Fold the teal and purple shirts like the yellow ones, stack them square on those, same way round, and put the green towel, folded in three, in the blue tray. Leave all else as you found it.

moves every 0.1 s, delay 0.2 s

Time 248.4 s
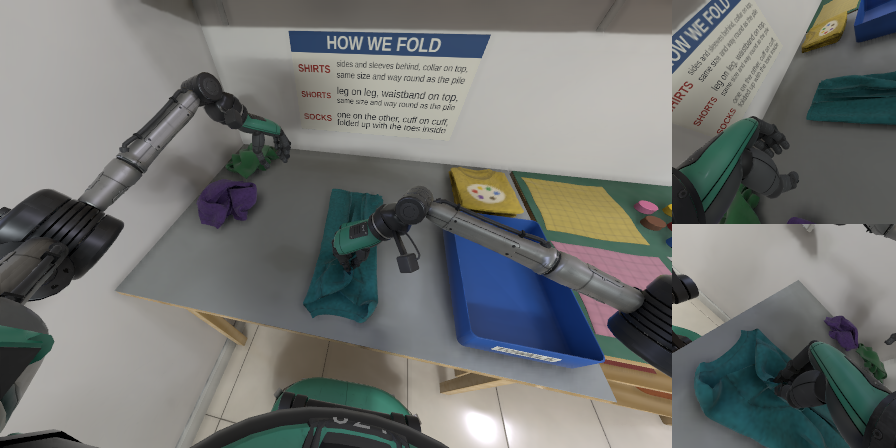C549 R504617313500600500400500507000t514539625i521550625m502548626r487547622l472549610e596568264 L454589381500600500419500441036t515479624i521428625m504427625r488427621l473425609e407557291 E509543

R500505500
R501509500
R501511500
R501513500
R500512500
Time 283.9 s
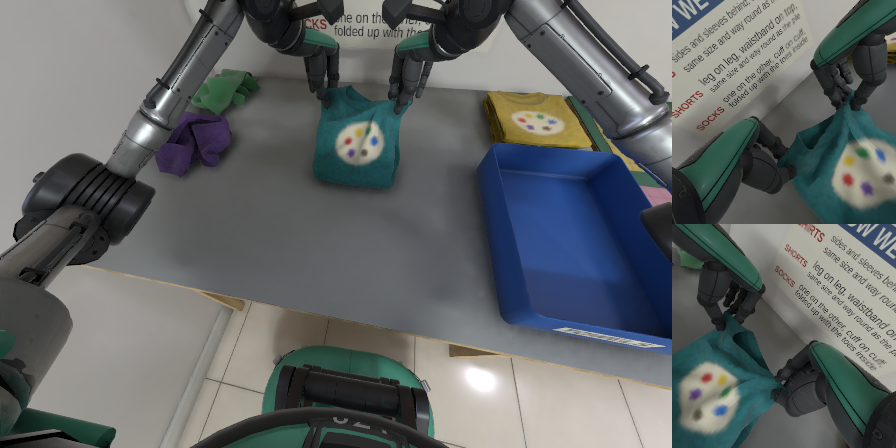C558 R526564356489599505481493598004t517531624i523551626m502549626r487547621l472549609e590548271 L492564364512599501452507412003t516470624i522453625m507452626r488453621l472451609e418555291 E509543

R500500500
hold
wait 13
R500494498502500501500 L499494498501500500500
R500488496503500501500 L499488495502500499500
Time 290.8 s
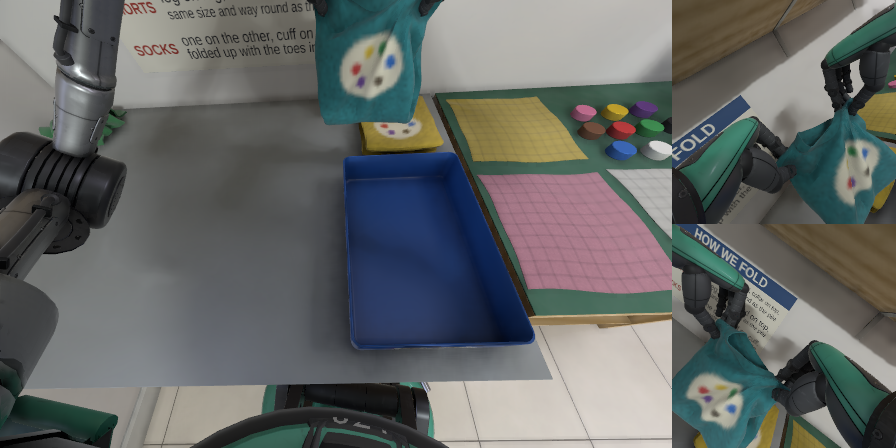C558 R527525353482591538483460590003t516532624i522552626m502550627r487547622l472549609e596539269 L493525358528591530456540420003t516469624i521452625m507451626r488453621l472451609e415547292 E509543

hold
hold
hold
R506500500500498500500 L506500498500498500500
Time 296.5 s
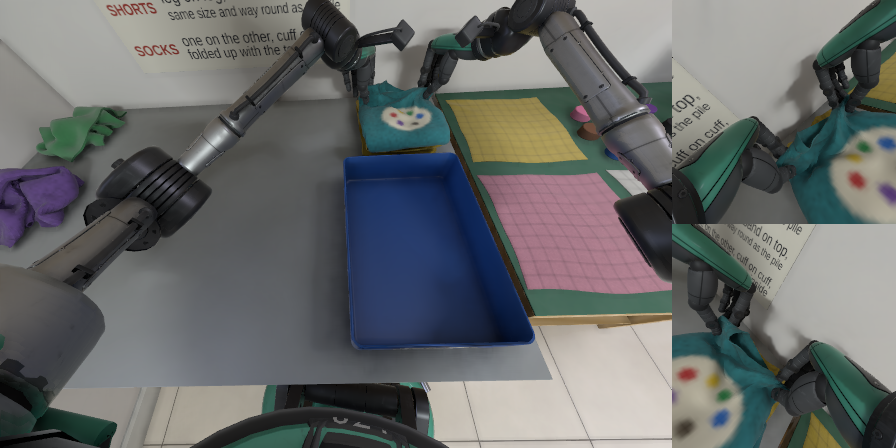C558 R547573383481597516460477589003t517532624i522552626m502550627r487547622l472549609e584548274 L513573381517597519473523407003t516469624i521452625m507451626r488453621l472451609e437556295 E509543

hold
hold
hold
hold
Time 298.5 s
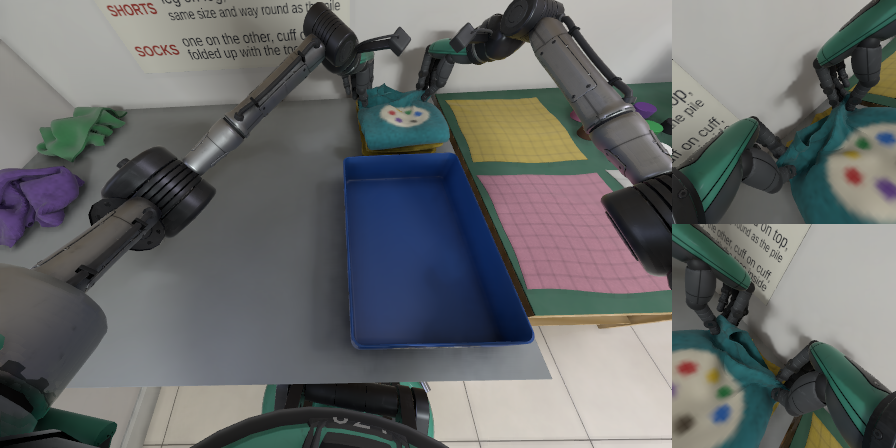C558 R547576386482597515461478589003t517532624i522552626m502550627r487547622l472549609e580547276 L513576384516597518473521406003t516469624i521452625m507451626r488453621l472451609e439556295 E509543

hold
hold
hold
Rt502532487 Lt503468487i498518491
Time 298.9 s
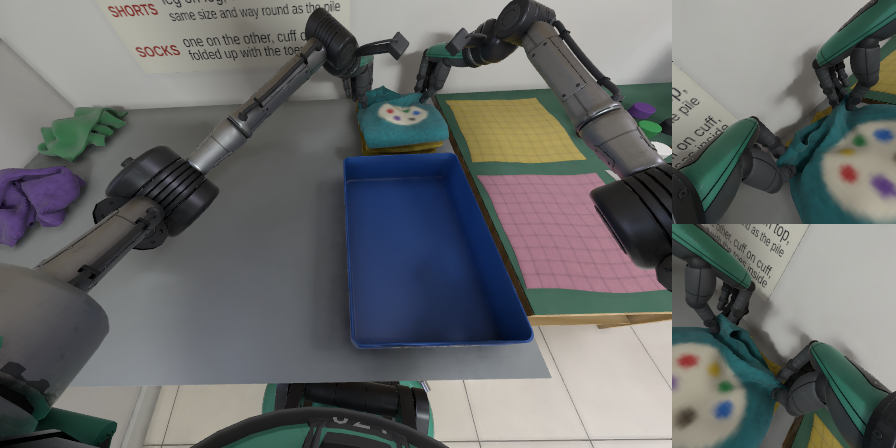C558 R547578387482597515460479589003t517532624i522552626m502550627r487547622l472549609e579547278 L513577385516597518473521406003t516469624i521452625m507451627r488453621l472451609e439556296 E509543

Rt500523492i498488495m502497496r499507501l498506501 L499504502t502477492i499508496m497504496r499493501l498494501
Rt498503499i500507500m502512499r499516501l497516502 Lt500497499i500488502m498488500r499484502l498483501
Rt498488500i500520499m501519498r499524500l499522501 Lt499511501i500476501m498477499r500473502l500477500
Rt498484501i500519500m501520499r500517500l502521499 Lt499515501i500477500m500479499r500482500
Rt498483500i500518498m501518498r502508499 Lt499517501i500482498m499484499r501491498
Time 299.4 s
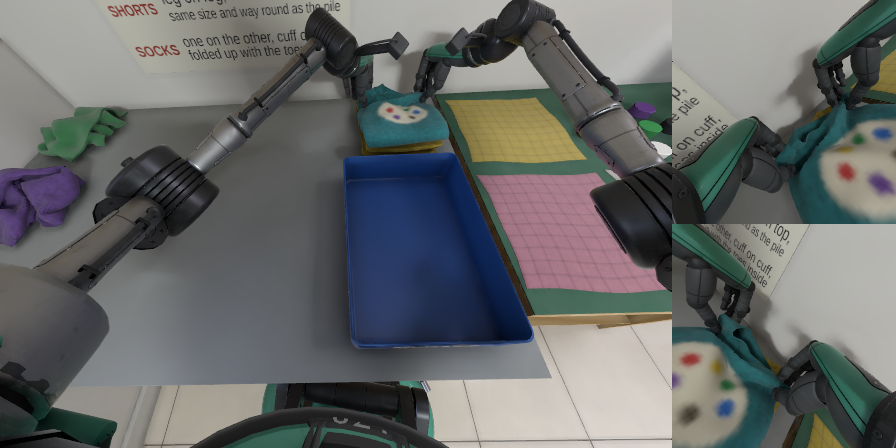C558 R548578387482597515461479590013t517532624i521560626m504561626r486561622l470563611e579547277 L513578385516597517473521406013t516468624i521441627m505439626r487438623l470436610e439556296 E509543

Rt498486500i500508499m501508500r501506500l502507499 Lt498516500i500493499m500494499r501496498l501493499
Rt499489499i500502499m500502500 Lt498515500i500499500m500499500
Rt499491500 L500503499499500500500t498514500r500497500
Rt500493500 Lt499513501
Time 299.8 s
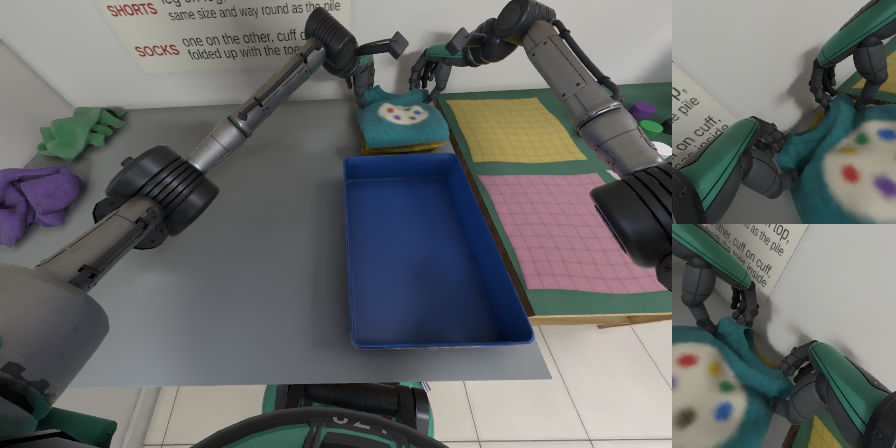C558 R548578387482597515461479590042t514519623i521576625m504576625r487573622l472577609e579547277 L512578385516597518473522406038t515478623i521424625m504425625r488427621l472424609e439556296 E509543

Rt501502501r500497500l500496500 Lt499512501
Rt501509500i500498500m500499500 L500504499
Rt501515499i500495500m500498500 Lt499510501
Rt501514498i500494499m500497499
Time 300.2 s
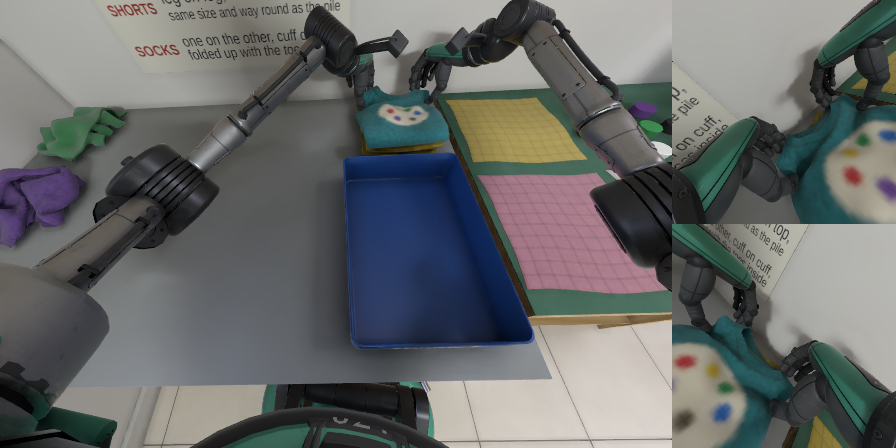C558 R548578387483597515461479590040t515520624i521574625m504575625r487572622l472574609e579547277 L512577385516597517473521406041t515482623i521425626m504426625r488425621l472423609e440555296 E509543

Rt501509499r500498500l500498500 Lt499509502
Rt500502500i500498500m500497500r500496500l500496500 Lt500509502
R500499501t500498501i500500501
R500500504t500497501r500497500l500497500 L500505502501500500500t500509501
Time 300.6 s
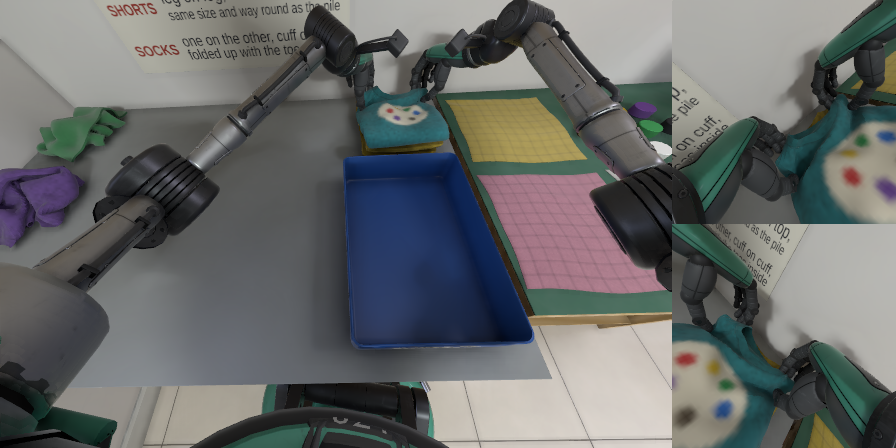C558 R548578387482597515461479590023t515532622i521569624m504572624r487569622l472571609e579547277 L512577385516597517473521406041t515481624i521425626m504426625r488425621l472423609e440555296 E509543

R500500507501500501500t500497501m500499500r500497500l500498500 L499505505
R500499510502500501500m500499500l500498500 L498504509502500500500
R501496512503500501500t500498501l500498500 L497502512503500499500t499506500
R502491511504500501500 L496497510504500499500t498503500
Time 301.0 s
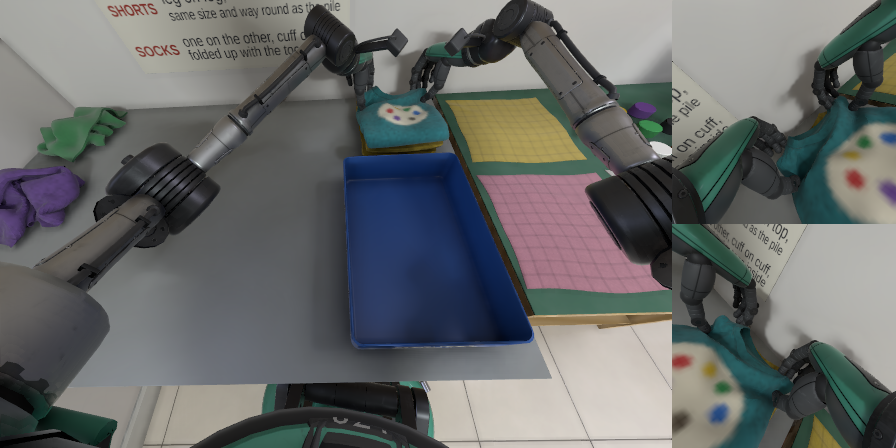C558 R548578390481597516461478589026t515528624i521569625m504570625r487565622l472568609e576545279 L512577387516597518473522406045t517486625i521425626m504426625r487425621l472423609e440555296 E509543

R503487508504500501500 L494492507504500499500t498494499i500503499m500501499r500504500l500505500
R504485503m500499500r500499500l500499500 L495487504t499481498i500507499m500503499r500506500l500506500e493495502
R504484500501499501500t500493500i500504500m500504500r500509500l500509500 L496484500503500499500t501472494i500512497m500506498
R505485496t500492500i500505500m500505500l500510500 L496484496501500500500t500498500i500497501m500499501r500496500l500496500
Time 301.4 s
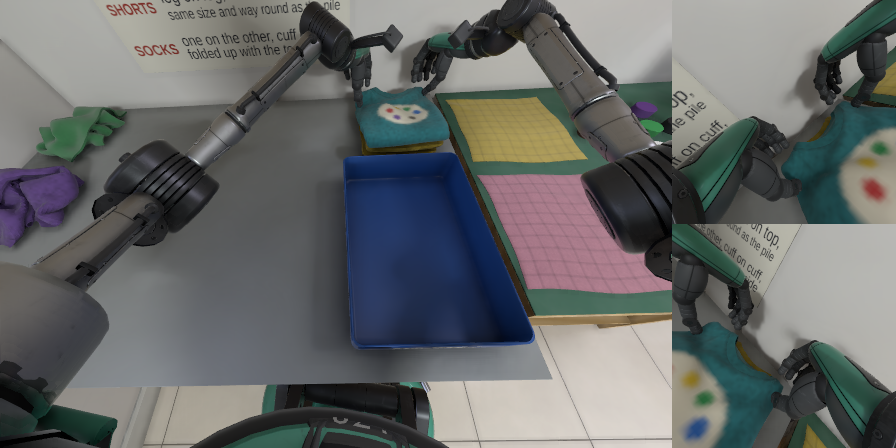C558 R549573393480596520461473588027t515527624i521569625m504569625r487565622l472567609e575543279 L511574390518596522473526407041t515483625i521428625m504427625r487429621l472427609e439554296 E509543

R504487494r500509500 L496487494500501500500t499507501i500493501m500497501l500495500
R505488492 L496488492r500495500
R506489491499499499500 L496488490499501500500
R506488489 L495488488
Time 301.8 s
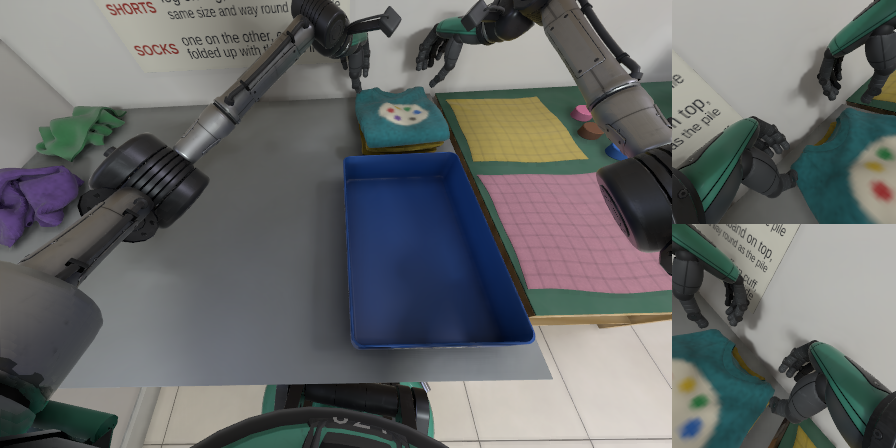C558 R550568391480596520460473588039t515520624i521574625m504574625r487575622l472576609e578542279 L509568388518596523472527408038t515479624i521426625m504426625r487425621l472424609e436552296 E509543

R506488488499499500500 L496488487499501501500
R506489487499499500500 L496489486
R506489487499499500500e515498493 L496489487499501500500
R506489487499499500500 L495489487499501500500
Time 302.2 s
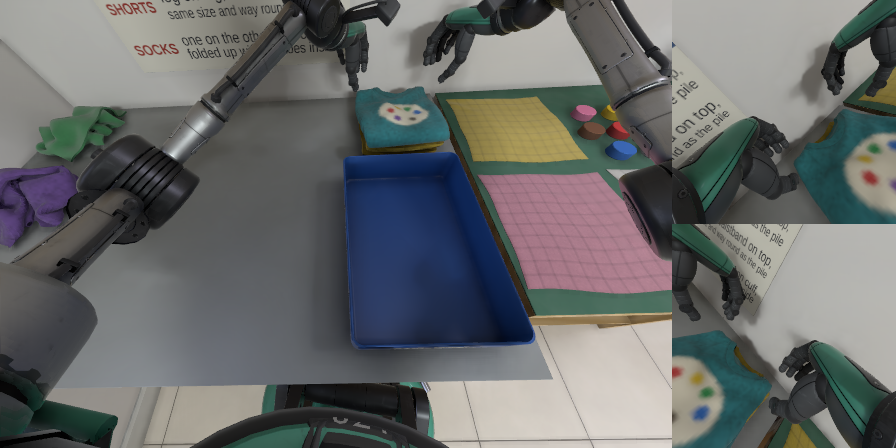C558 R553563386480596519459474587040t515519624i521574625m504574625r487575622l472576609e583543276 L507563383517596522471526408040t515480624i521425625m504426625r487425621l472423609e433552296 E509543

R505489487499499500500 L495489487
R504491490499499500500 L496491490499501500500
R503493493 L498494493
R502496497 L499496497
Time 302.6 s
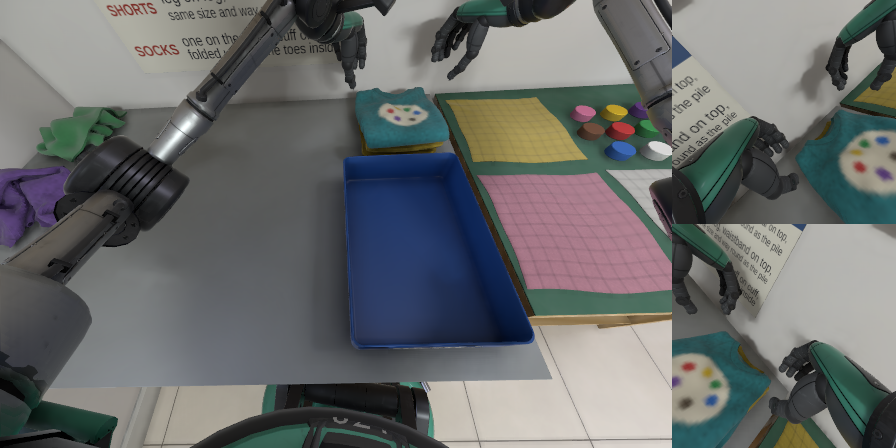C558 R555559382480596518458475587040t515519624i521574625m504574625r487575622l472576609e588543274 L506560378518596521470525408040t515480624i521425625m504426625r487425621l472423609e430552296 E509543

hold
hold
hold
R501499490499502499500 L492499493499499501500
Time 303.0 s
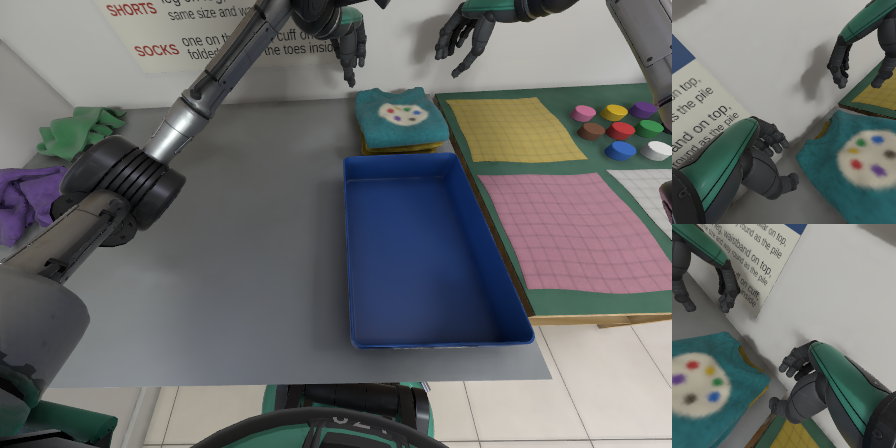C558 R556558381480596517458475587040t515519624i521574625m504574625r487575622l472576609e589542273 L505559378518596520470525408040t515480624i521425625m504426625r487425621l472423609e429552296 E509543

R504498480499504498500 L483498485499498502500
R507498466498506498500 L471497476498498503500
R508496458497508497500 L464497470497497503500
R509497453497509497500 L460497467496497503500e462501486
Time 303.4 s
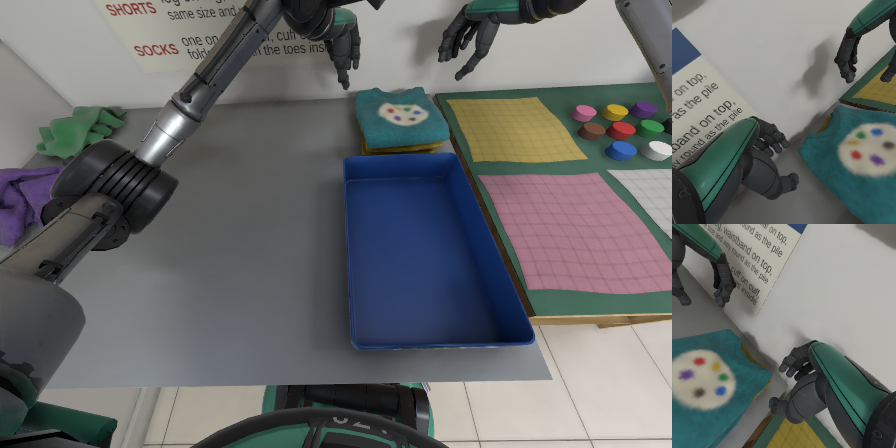C558 R557558374483597517462477590040t515519624i521574625m504574625r487575622l472576609e596545268 L499558372515597519471523407040t515480624i521425625m504426625r487425621l472423609e424553294 E509543

R509497452497509497500 L459497466496497503500
R509498452496509497500 L459496466497497504500
R509496453496510497500e525494470 L459496466497497504500
R509496453496510497500 L460497466496497504500
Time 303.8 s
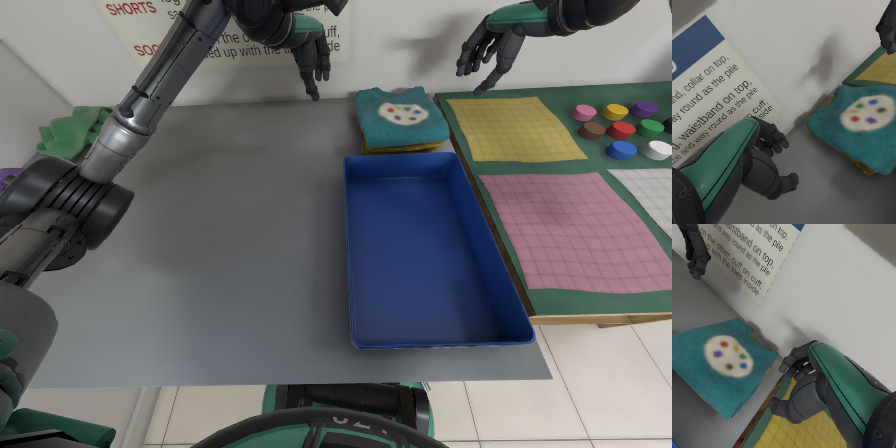C558 R561557355489598516473482595040t515519624i521574625m504574625r487575622l472576609e608547255 L483557359511598516475518405040t515480624i521425625m504426625r487425621l472423609e408554287 E509543

R509497453496509497500 L459497466495497503500
R509497453495509497500 L459497466496496503500
R509497454496509497500 L460497467496497504500
R508497462496508497500 L468498473497498503500
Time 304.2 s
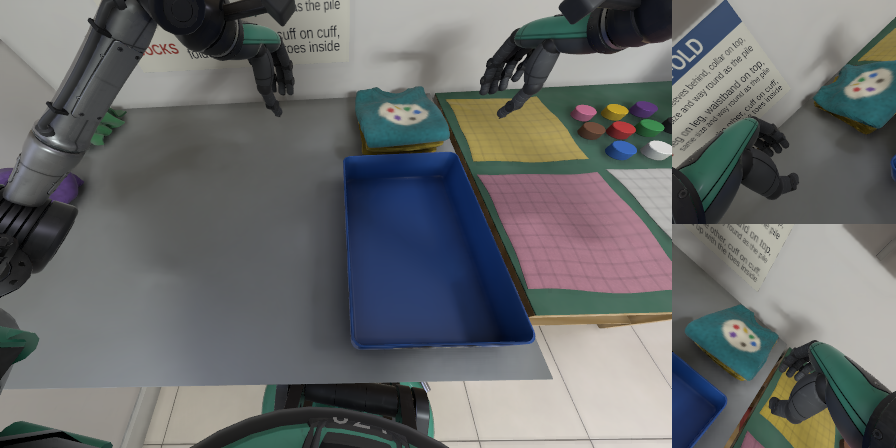C558 R565555336495599512485487598040t515519624i521574625m504574625r487575622l472576609e617544243 L467556345506599512479513403040t515480624i521425625m504426625r487425621l472423609e394552277 E509543

R506498472497505498500 L476498480497498502500e479487480
R503499485498503499500 L487499489
hold
hold
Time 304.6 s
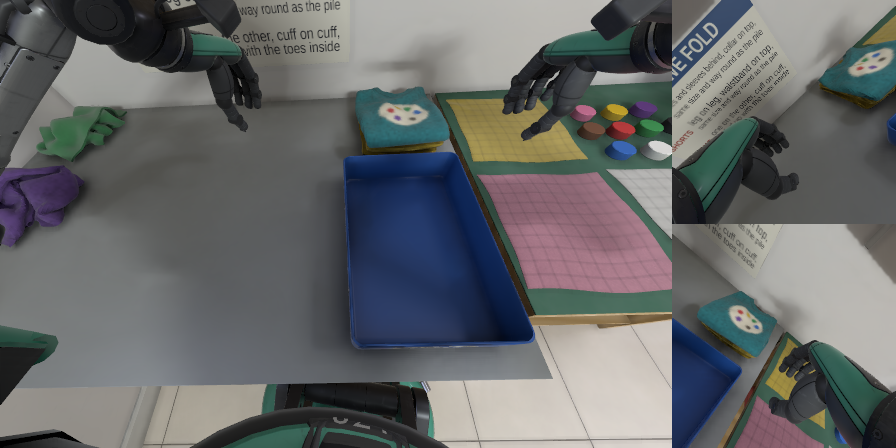C558 R567555324499600510493490599040t515519624i521574625m504574625r487575622l472576609e621541235 L457555337502600509481510402040t515480624i521425625m504426625r487425621l472423609e385547269 E509543

hold
hold
B499502501
B495509507
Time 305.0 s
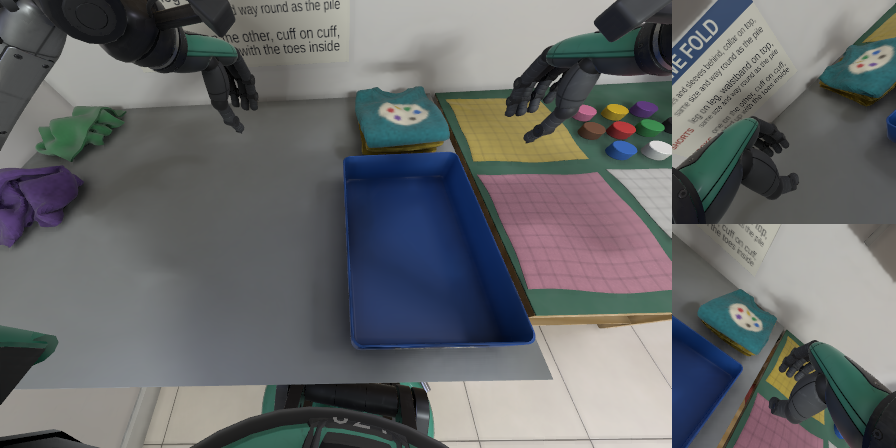C558 R567555324499600509494491599040t515519624i521574625m504574625r487575622l472576609e621541235 L457555336502600509481509402040t515480624i521425625m504426625r487425621l472423609e385547269 E509543

B489519515
L496499499500500500500 B482529523
B477537529
B474542534
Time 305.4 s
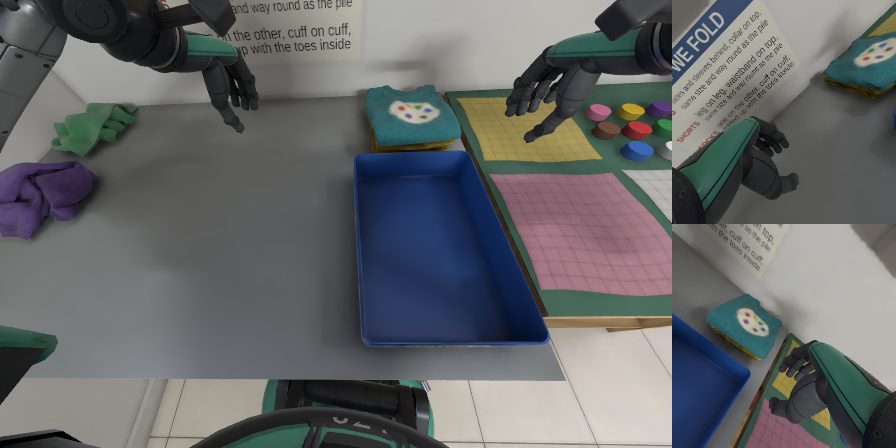C558 R567555324499600509494491599040t515519624i521574625m504574625r487575622l472576609e620541234 L456555336502600508481509402040t515480624i521425625m504426625r487425621l472423609e385547269 E509543

B472545536
B472545536
B473544535
B476539531
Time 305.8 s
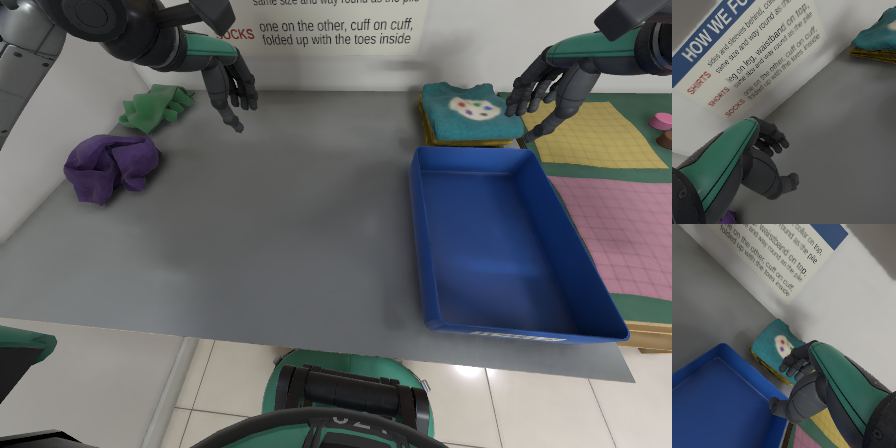C558 R567555324499600509493491599040t515519624i521574625m504574625r487575622l472576609e621541235 L456555336502600508481509402040t515480624i521425625m504426625r487425621l472423609e385547269 E509543

B481532525
B487522518
B493512510
hold
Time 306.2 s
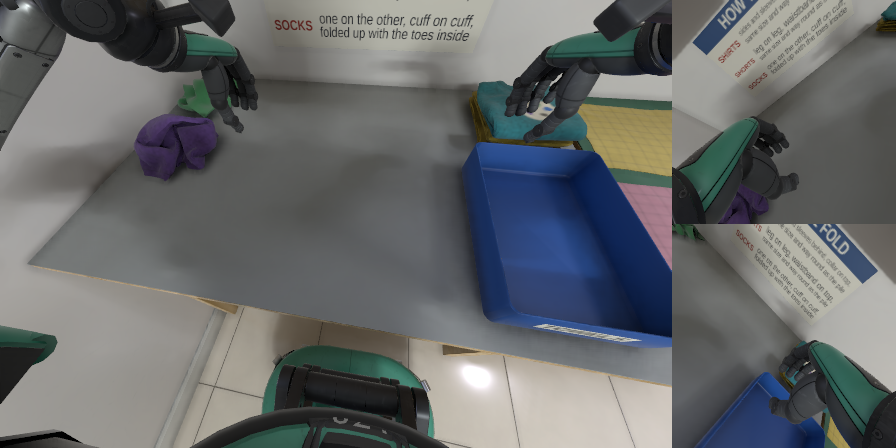C558 R568554324500600509493491599040t515519624i521574625m504574625r487575622l472576609e622541235 L457555336502600509481509402040t515480624i521425625m504426625r487425621l472423609e386547269 E509543

hold
hold
hold
hold
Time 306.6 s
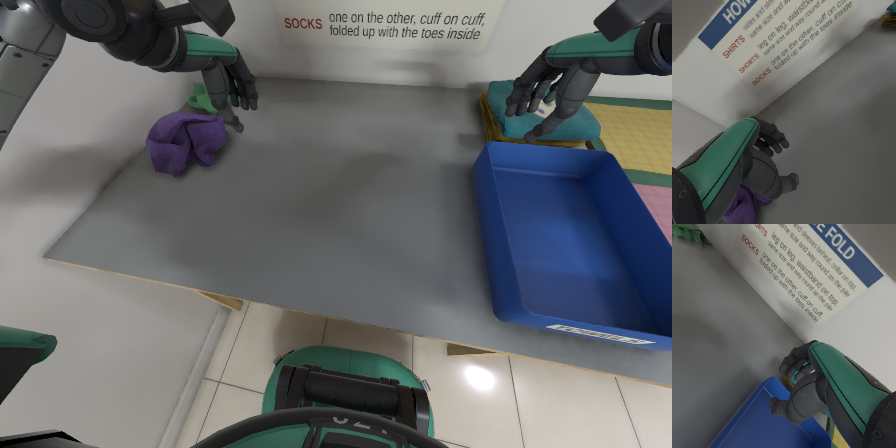C558 R567555324499600509494491599040t515519624i521574625m504574625r487575622l472576609e620541235 L456555336502600508481509402040t515480624i521425625m504426625r487425621l472423609e385547269 E509543

R500496499 L500496499
R501489499e497497500 L501489499e503495499
R500479499501500500500e494491499 L500480499501500500500e505488497
R499472498e493484499 L499472498e506482495
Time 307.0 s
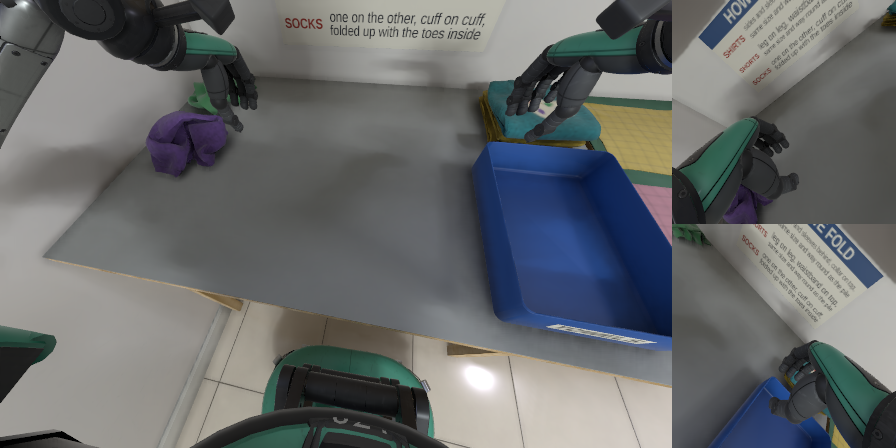C558 R568554324499600509494491599040t515519624i521574625m504574625r487575622l472576609e620542235 L457554336502600508481508402040t515480624i521425625m504426625r487425621l472423609e386548270 E509543

R499470497e492483501 L499470497e507481498
R500473499e493483500 L500473499e507481498
R500478501e494482498 L501477501e505480496
R500480501e494481497 L501479501e504480495
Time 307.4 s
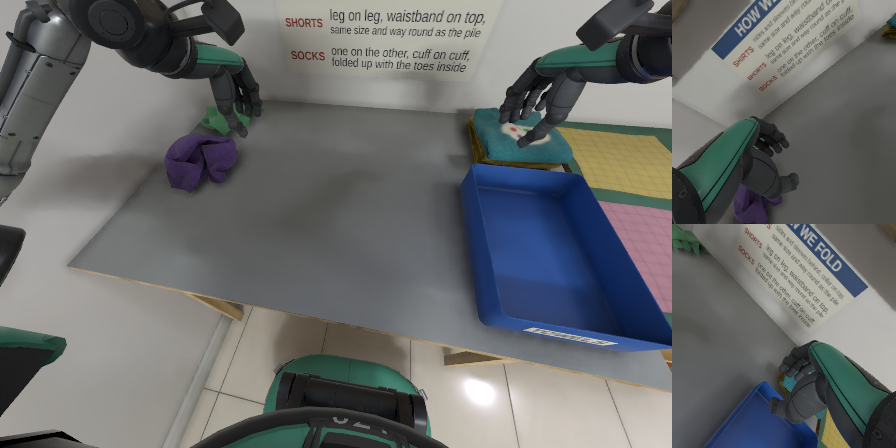C555 R568554329499599510494490599040t515519624i521574625m504574625r487575622l472576609e618547241 L457555342502600510481510402040t515480624i521425625m504426625r487425621l472423609e390552275 E509543

R500478500e494480497 L500478500e504479495
R500477500e494480497 L500479499e504480495
R500479500e494482498 L500479500e505481495
R500480501e494482498 L500479501e505481496
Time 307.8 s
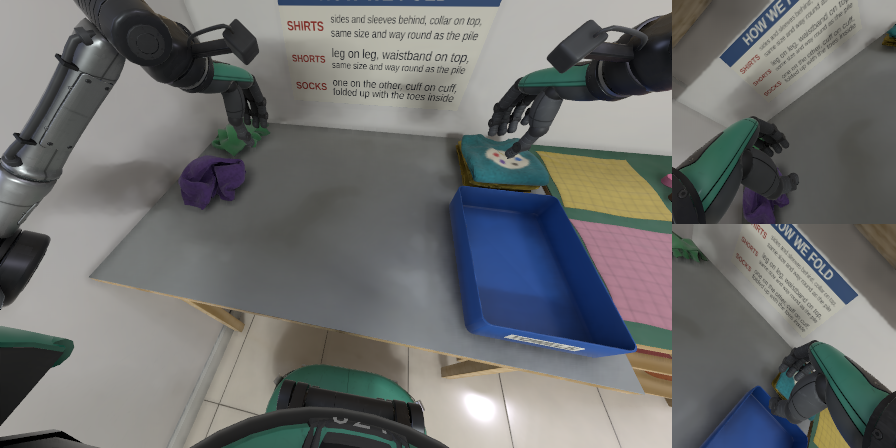C552 R569557334499600510494490599040t515519624i521574625m504574625r487575622l472576609e616551245 L458558347502600509480510402040t515480624i521425625m504426625r487425621l472423609e392556278 E509543

R500482501e493484498 L500481501e505482496
R501485501e493485497 L500486501499500500500e505484494
R500492500499500500500e494492498 L500492501e505491495
R500498500e496498500 L500498500e503498497
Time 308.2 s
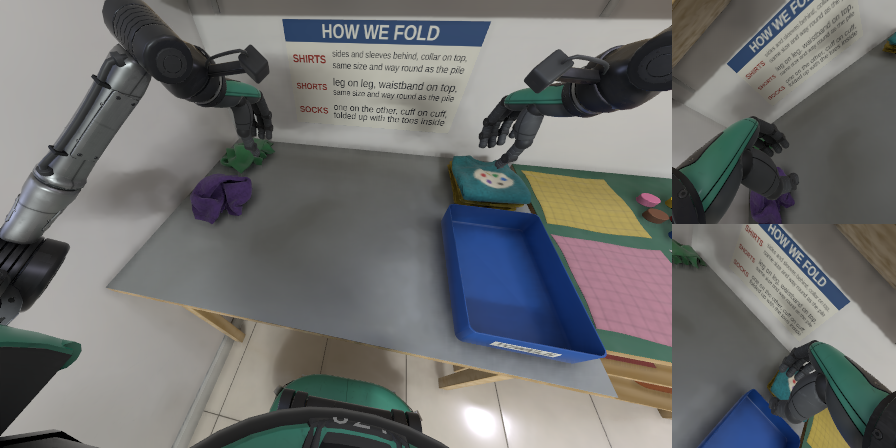C550 R570561339499600510494490599040t515519624i521574625m504574625r487575622l472576609e614556248 L459561352502600509480509402040t515480624i521425625m504426625r487425621l472423609e395560280 E509543

L500502500
hold
hold
hold
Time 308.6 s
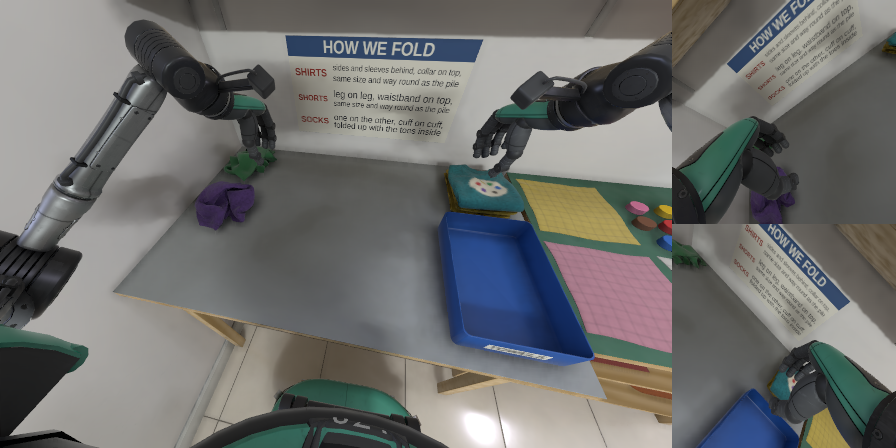C549 R570563340499600509494491599040t515519624i521574625m504574625r487575622l472576609e613558249 L459564353502600508480509402040t515480624i521425625m504426625r487425621l472423609e396562280 E509543

L492502501500501500500
L482508505499503500500
L470515510498506501500
L463519512498508501500
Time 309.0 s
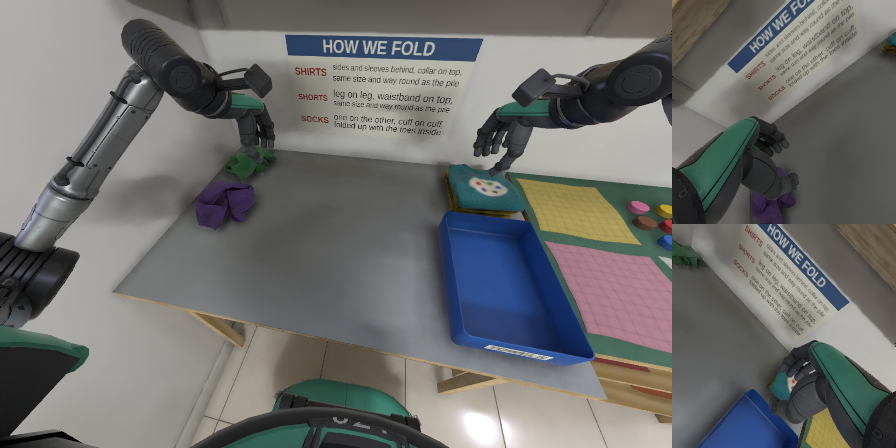C549 R570563340499600509494491599040t515519624i521574625m504574625r487575622l472576609e613557249 L456565354502600508479508403040t515480624i521425625m504426625r487425621l472423609e394561279 E509543

L458521513498508501500
L458522513498508501500
L458522513498509501500
L458522513498509501500
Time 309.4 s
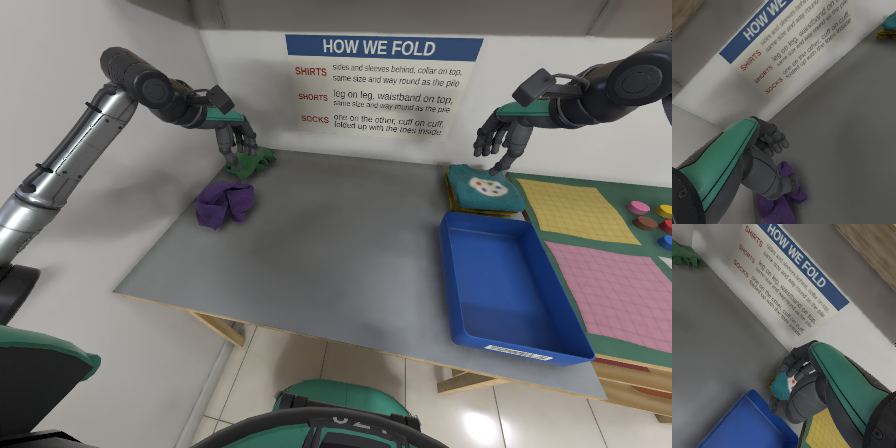C549 R570563340499600509494491599040t515519624i521574625m504574625r487575622l472576609e614557249 L441573359501600505468505405040t515480624i521425625m504426625r487425621l472423609e387560271 E509543

L458521513498508501500
L460521512498508501500
L467517510498507501500
L476513508499505500500
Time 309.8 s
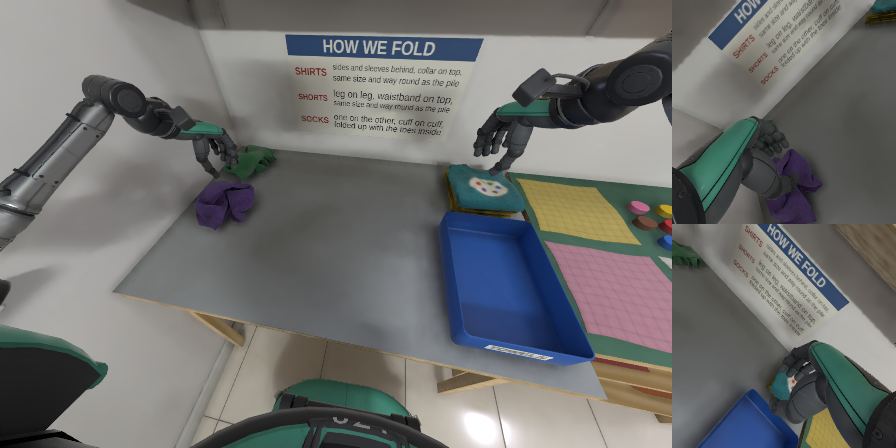C549 R570563340499600509494491599040t515519624i521574625m504574625r487575622l472576609e614557249 L424582364501600501456502410040t515480624i521425625m504426625r487425621l472423609e384559267 E509543

L487506504
hold
L500499500500500501500
hold
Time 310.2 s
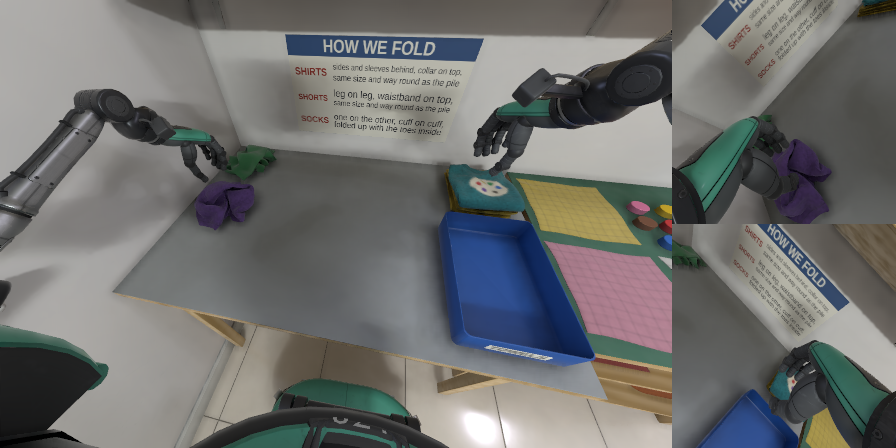C549 R570563340499600509494491599040t515519624i521574625m504574625r487575622l472576609e614557249 L417586366501600500452501412040t515480624i521425625m504426625r487425621l472423609e385559267 E509543

hold
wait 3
L499499499
hold
hold
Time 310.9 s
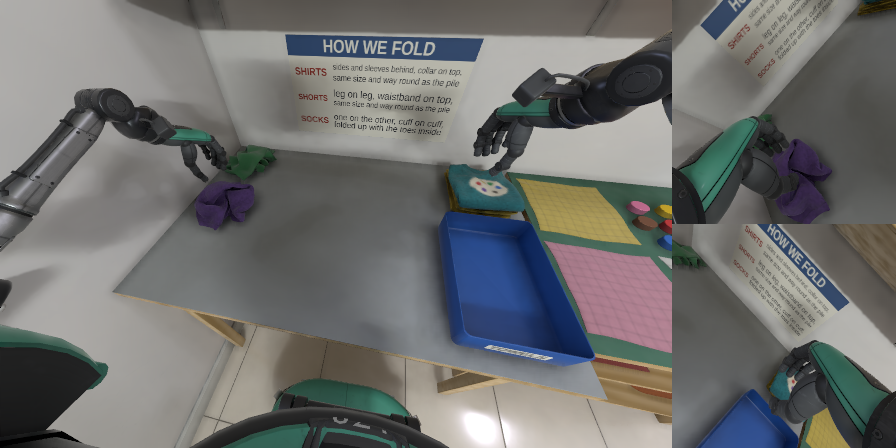C549 R570563340499600509494491599040t515519624i521574625m504574625r487575622l472576609e614557249 L418585366500600500452500412040t515480624i521425625m504426625r487425621l472423609e385559267 E509543

hold
L496504498500498500500t500501500i500499500m500499500r500499500l500499500
L491510497500496500500
L485516495500494500500
L481520494500492500500
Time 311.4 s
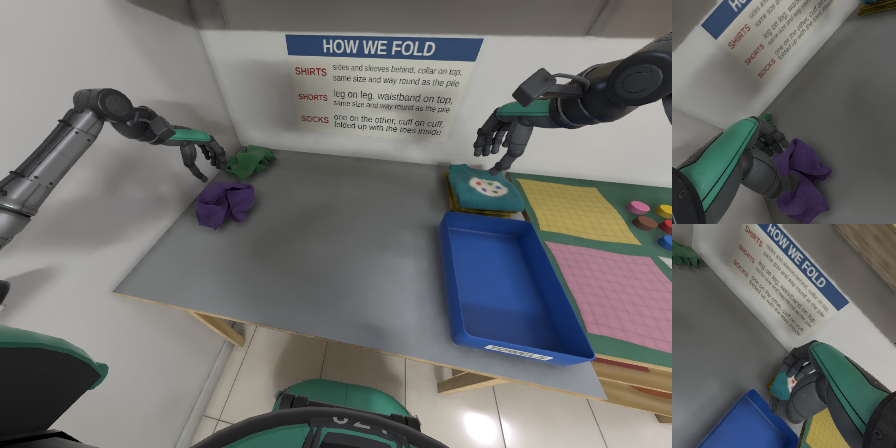C549 R570563340499600509494491599040t515519624i521574625m504574625r487575622l472576609e613557249 L416586365500600500454500411041t515481624i521425625m504425625r487425621l472423609e384559266 E509543

L479523493500491500500
R500500500 L478523493500491500500
L480523493500491500500
L482524494500491500500
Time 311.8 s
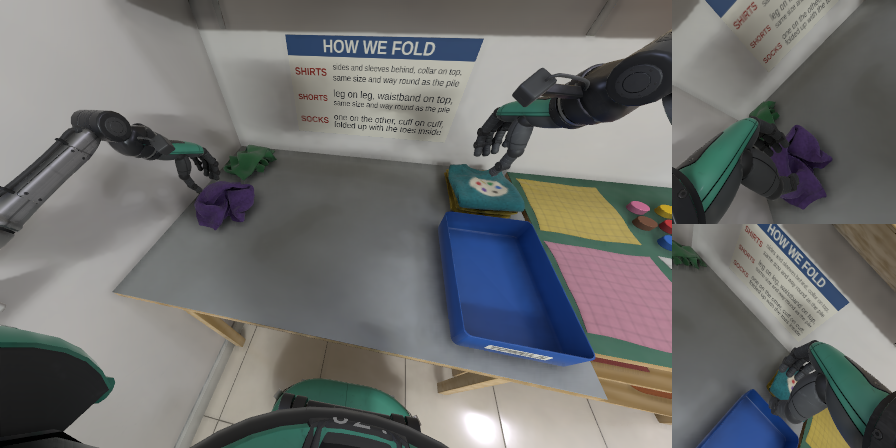C549 R570563340499600509494491599040t515519624i521574625m504574625r487575622l472576609e614557249 L409595363500600500464500407042t515481624i521424625m504425625r487424621l472422609e380559259 E509543

L484525494500491500500
L486526495501492500500e496498490
L490528496502492500500
L492529497502493500500
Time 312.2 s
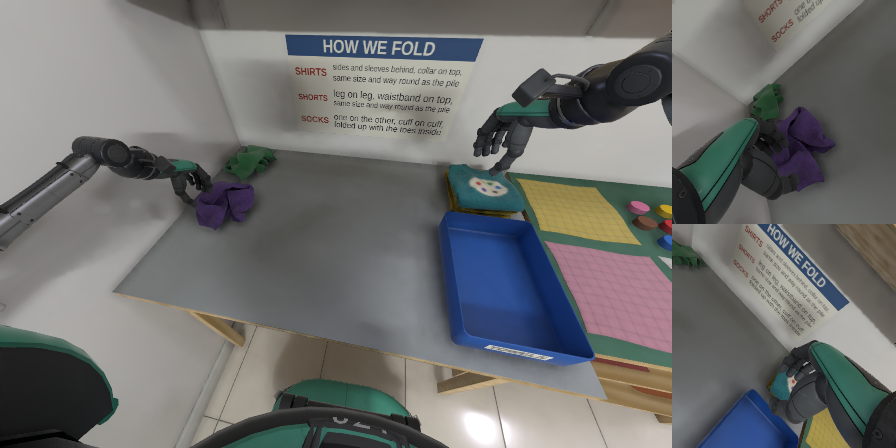C549 R570563340499600509494491599040t515519624i521574625m504574625r487575622l472576609e613557249 L402604361501600500476500403042t515481624i521424625m504425625r487424621l472422609e378558254 E509543

L494525497502494500500
L496517498502496500500
L498509499501498500500
hold
